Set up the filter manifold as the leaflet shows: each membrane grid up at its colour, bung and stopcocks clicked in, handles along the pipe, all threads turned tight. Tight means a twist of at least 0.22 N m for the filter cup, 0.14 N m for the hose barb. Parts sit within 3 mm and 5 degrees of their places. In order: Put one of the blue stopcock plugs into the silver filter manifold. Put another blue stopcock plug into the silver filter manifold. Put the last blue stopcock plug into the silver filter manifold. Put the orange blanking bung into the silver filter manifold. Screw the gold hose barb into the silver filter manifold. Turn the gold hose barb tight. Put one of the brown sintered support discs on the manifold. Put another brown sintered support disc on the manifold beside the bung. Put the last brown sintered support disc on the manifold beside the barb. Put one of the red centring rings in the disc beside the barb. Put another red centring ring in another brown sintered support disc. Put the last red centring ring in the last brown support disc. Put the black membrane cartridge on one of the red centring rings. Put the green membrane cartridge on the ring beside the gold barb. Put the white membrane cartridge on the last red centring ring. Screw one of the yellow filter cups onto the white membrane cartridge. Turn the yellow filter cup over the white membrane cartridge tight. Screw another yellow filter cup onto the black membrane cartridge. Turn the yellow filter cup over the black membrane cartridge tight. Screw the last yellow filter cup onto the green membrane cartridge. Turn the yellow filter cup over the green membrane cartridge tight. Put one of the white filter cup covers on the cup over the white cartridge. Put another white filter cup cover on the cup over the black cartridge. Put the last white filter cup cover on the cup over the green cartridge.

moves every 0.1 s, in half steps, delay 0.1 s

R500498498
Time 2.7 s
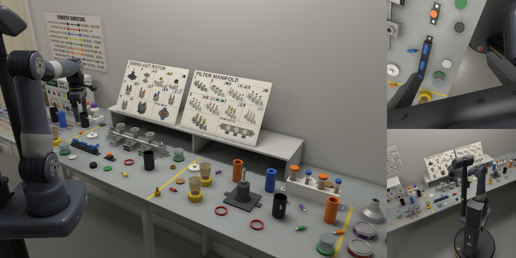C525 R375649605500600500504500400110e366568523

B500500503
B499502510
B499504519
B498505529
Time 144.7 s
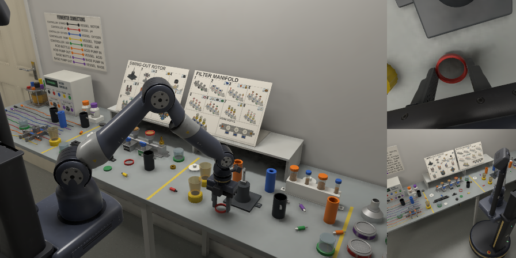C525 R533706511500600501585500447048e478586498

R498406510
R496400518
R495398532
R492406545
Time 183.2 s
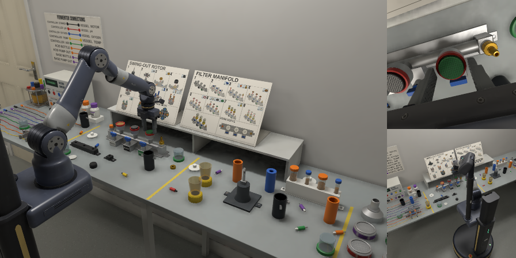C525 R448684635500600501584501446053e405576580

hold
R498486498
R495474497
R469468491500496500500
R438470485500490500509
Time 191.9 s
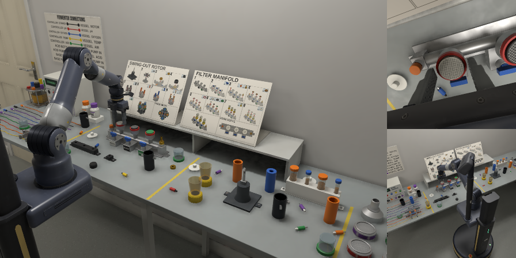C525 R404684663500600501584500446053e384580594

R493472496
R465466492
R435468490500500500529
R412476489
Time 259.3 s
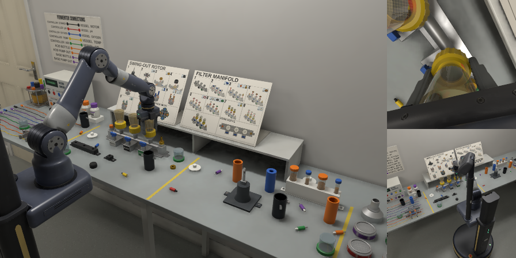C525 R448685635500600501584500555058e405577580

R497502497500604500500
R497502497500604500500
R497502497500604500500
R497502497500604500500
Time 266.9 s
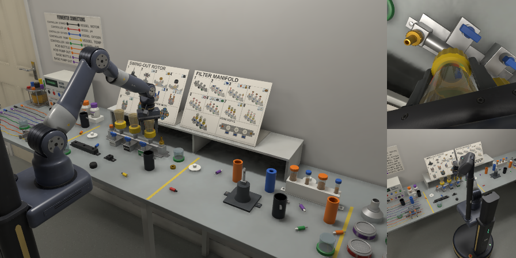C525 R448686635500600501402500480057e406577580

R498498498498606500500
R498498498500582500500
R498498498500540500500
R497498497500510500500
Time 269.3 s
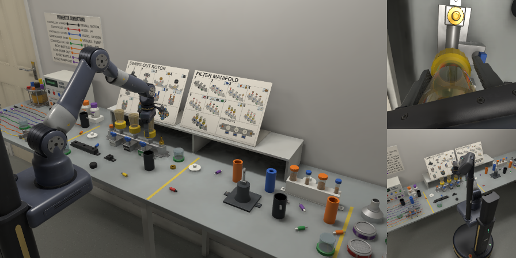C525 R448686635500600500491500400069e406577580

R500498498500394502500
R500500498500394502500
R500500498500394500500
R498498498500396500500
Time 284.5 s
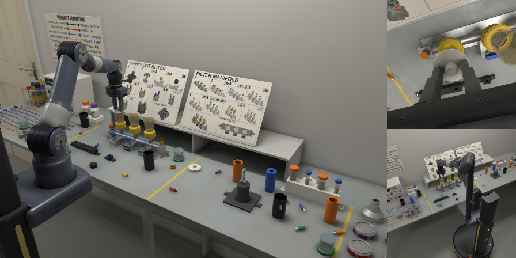C525 R403664663500600501584501446031e382573587

R546456465
R569466447
R582480440500500500509
R589488437
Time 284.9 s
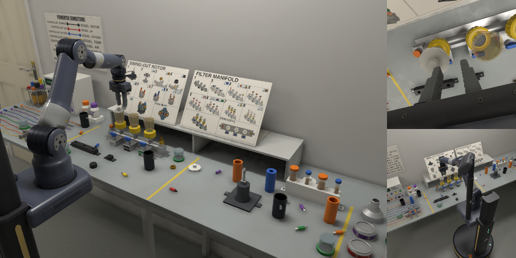C525 R412656656500600501584501446031e385569580

R590492435
R588494435
R588496435
R588498435
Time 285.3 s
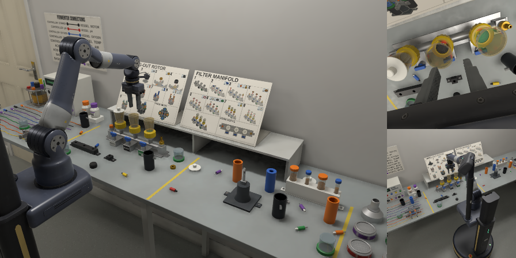C525 R432654642500600501584501446040e392566573

R587498437
R590498435
R587498437
R587500437
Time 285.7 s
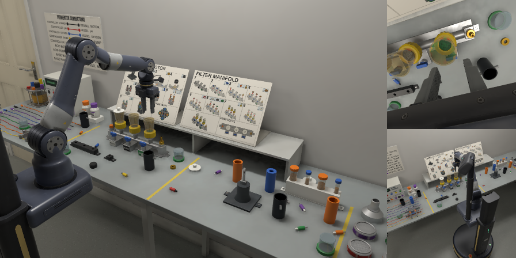C525 R452654628500600501584501446040e399566568

R587502437
R587506437
R585512437
R585520438
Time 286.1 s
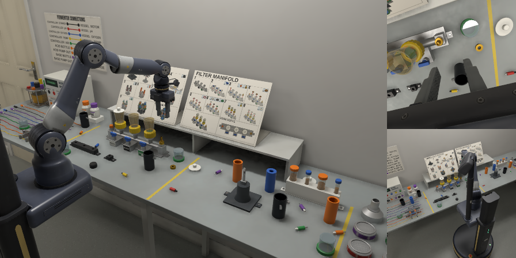C525 R471655614500600501584501446040e408569564

R584528440
R580538443
R573550446
R568564449
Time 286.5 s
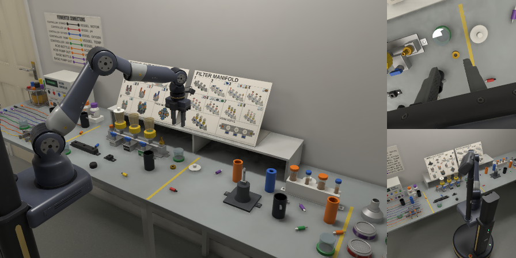C525 R490661601500600501584501447040e420575561

R559576455
R544586467
R532594474
R520592484
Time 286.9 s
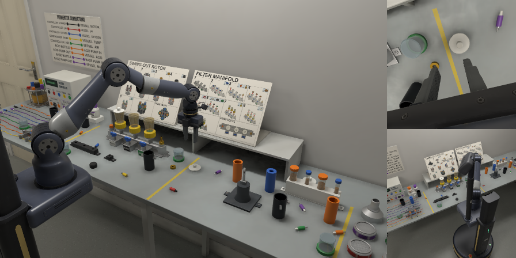C525 R503678591500600501584501446040e432586559

R510582492
R503560495
R501538496500500500500
R500516498
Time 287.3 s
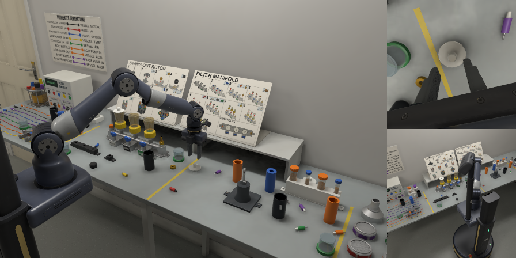C525 R506696589500600501584501446040e438595560

hold
hold
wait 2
R496498501
hold
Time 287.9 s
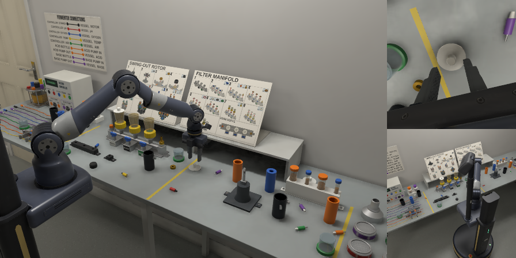C525 R507698589500600501584501446040e439596560

hold
R498498500
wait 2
R498508498
R498520498
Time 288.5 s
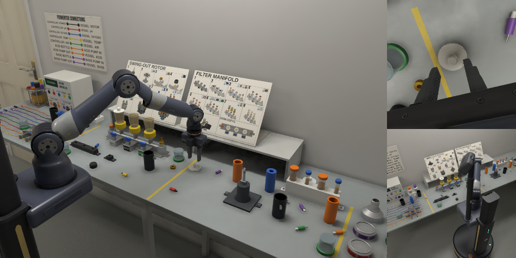C525 R506698589500600501584501446040e439596561

R501534496
R500540498
R498534498
R498522500
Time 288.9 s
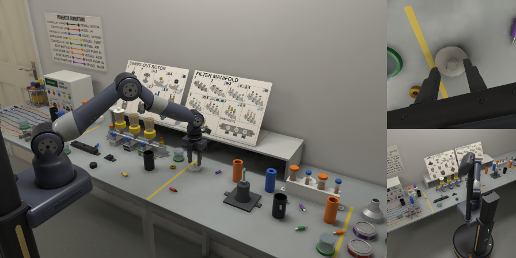C525 R506705589500600501584501446040e441600561

hold
R498500500
R498498498500500500469
hold
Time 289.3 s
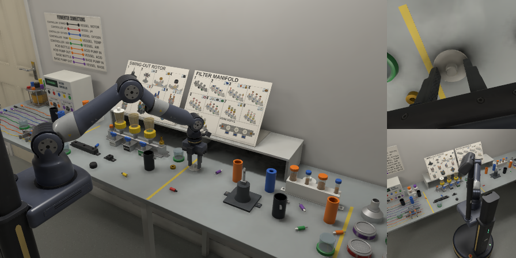C525 R506708589500600501584501446040e442602562

hold
R498498500
hold
hold
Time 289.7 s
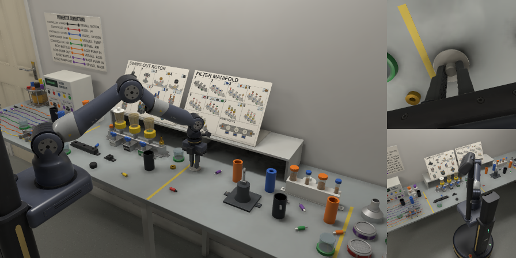C525 R506709589500600501584501446017e442602562

hold
hold
R498484500
R498468500
R496442501
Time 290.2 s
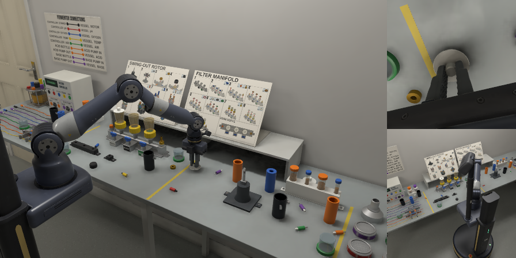C525 R506706589500600501584501446016e441601561

R493420503
R489402506
R481396510
R471398518
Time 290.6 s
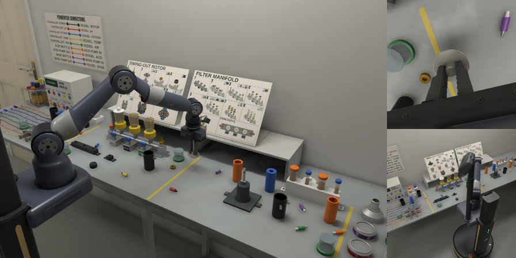C525 R505688590500600501584500446016e436592560

R462402527
R450408534
R440418540
R430432548
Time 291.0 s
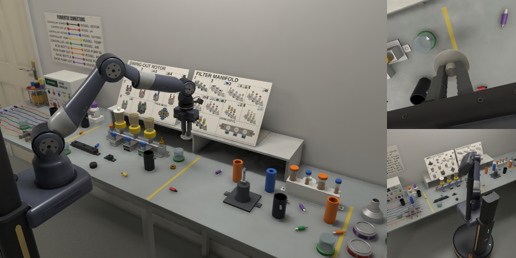C525 R495667597500600501584500446016e426580560

R425446553500500500500
R418460556
R416470560
R413480561
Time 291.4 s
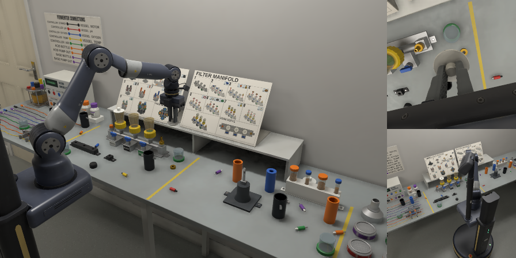C525 R479657609500600501584500446016e414572562

R413490561
R413496563
R411498563
R411500563
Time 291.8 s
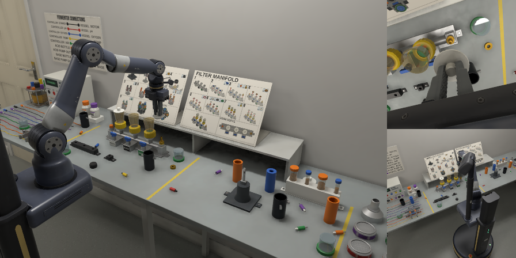C525 R459655624500600500584500446016e404568566

R413500561
R413500561
R413502561
R418506556
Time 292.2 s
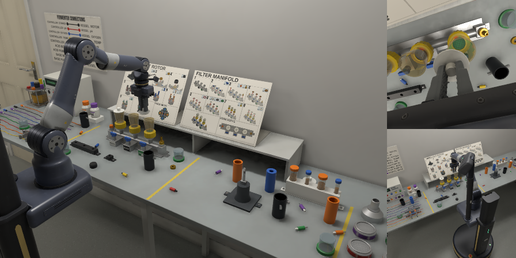C525 R440655638500600500584500446016e396567572

R428508550
R449508536
R471508518
R489506506
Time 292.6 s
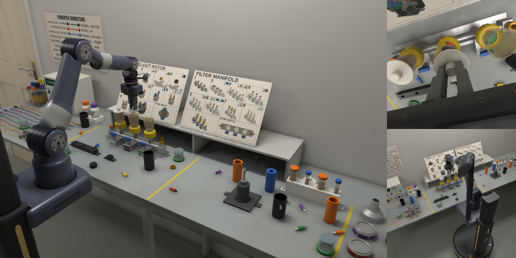C525 R426657648500600500584500446016e391568577

hold
R500498498
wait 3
R501498496
hold
R503500497
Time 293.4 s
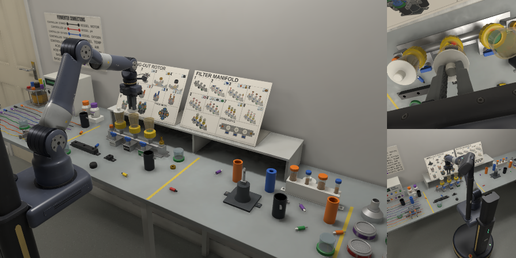C525 R426658649500600501584501446016e390568578

hold
R500498498
hold
R498504498
R498514498
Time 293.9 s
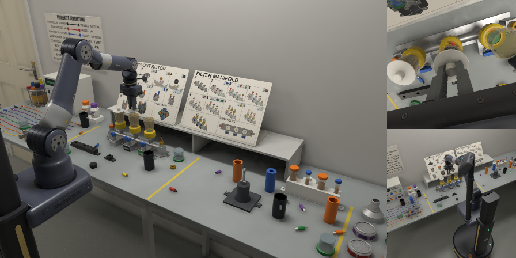C525 R426658649500600501584501446016e390568578

R498520498
R500520498
R500520498
R498518498
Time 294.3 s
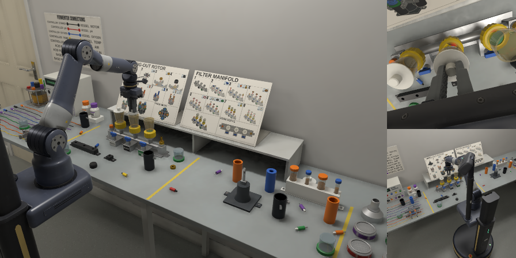C525 R426662649500600501584501446016e391569579

R498514498
hold
hold
R500500498
R500498498500500500515
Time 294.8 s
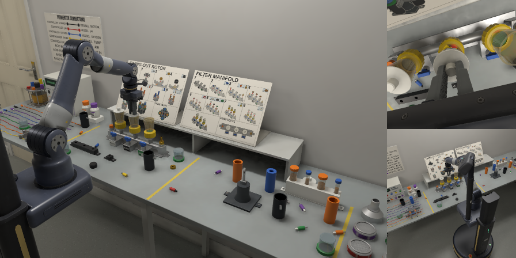C525 R426665649500600501584501446016e391570580

hold
hold
hold
hold
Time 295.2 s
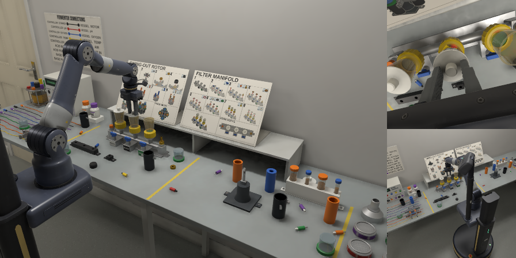C525 R426665649500600501584501446031e391570580

hold
R501488496
R501474494
R507462479500494500500
R513460460500486500509
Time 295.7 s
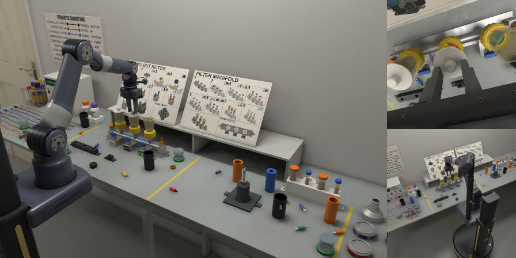C525 R426661648500600501585501447031e391569579

R521470433500478500500
R525488413500474500500
R525502413500474500500
R522510427500476500500
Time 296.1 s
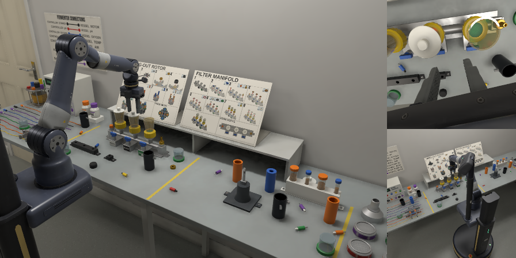C525 R431656633500600501592501462040e390563569

R514514452500484500500
R507516475
R502512490498498500500
hold
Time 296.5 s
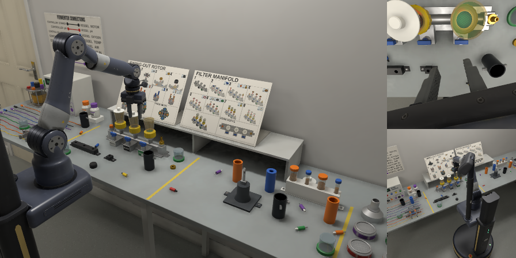C525 R433660624499600501596501471040e390560563

hold
hold
B499497500
B497489500
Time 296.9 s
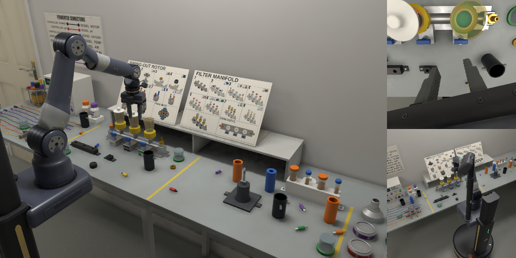C525 R433660624500600500596500472040e390561563

B493476500
B490464500
B487454500
B485448500
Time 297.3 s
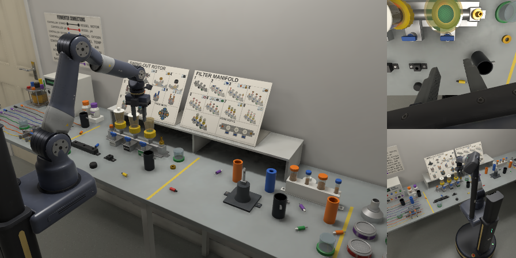C525 R442660615500600500596500472040e397561556

B483442501
B482440501
B483442500
B484445500
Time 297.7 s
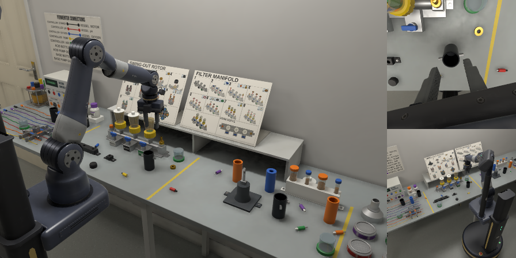C525 R459660595500600500596500472040e414561537

B486451500
B488459500
B491468500
B495481500
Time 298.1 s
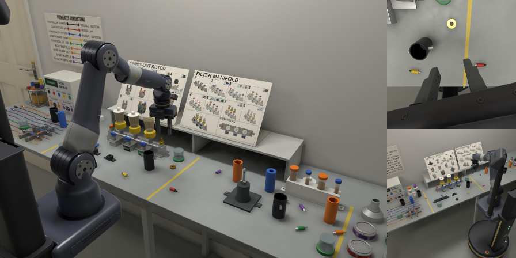C525 R474660579499600500596501472040e429561520

B498492500
B501495500
B504489500
B506479500
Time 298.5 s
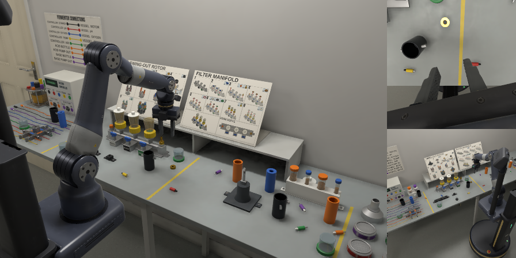C525 R477660577500600500596500472040e434561516

B508470500
B511463500
B513457500
B514451500
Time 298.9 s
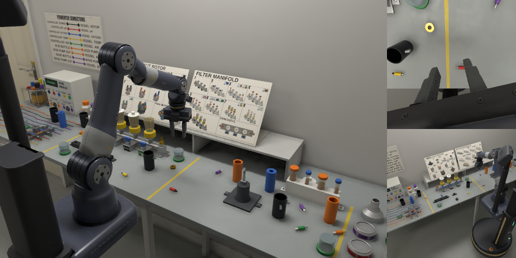C525 R491660573500600500596500472040e446561513

B516446500
B518441500
B518438500
B519435500
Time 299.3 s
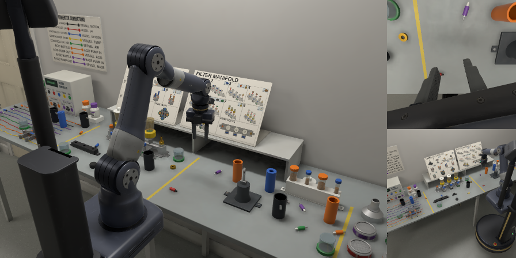C525 R516660567500600500596500472040e470561507

B519433500
B519434500
B519435500
B519437500
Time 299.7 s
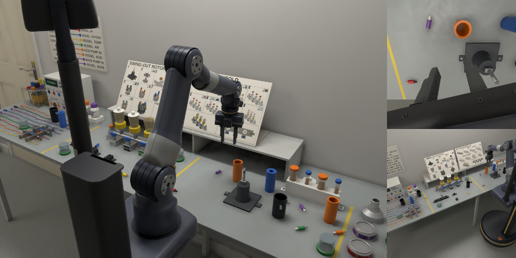C525 R546660558500600500596500472040e499561499

B518439500
B516443500
B515449500
B513455500
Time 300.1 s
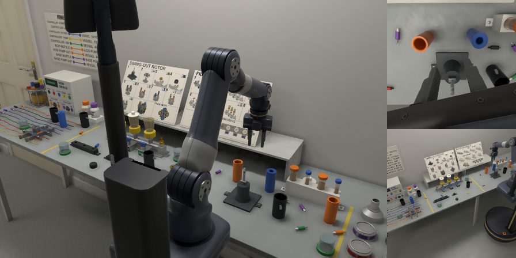C525 R572660551499600500596501472040e526561491

B512461501
B510468501
B507476500
B504484499
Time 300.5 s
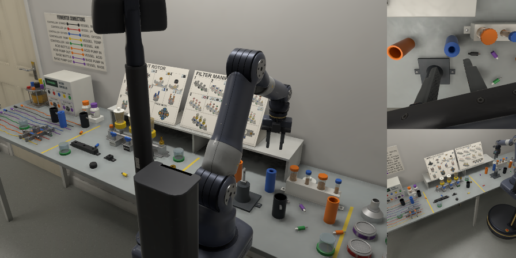C525 R589660547499600500596501472040e544561487

B502493500
hold
hold
hold
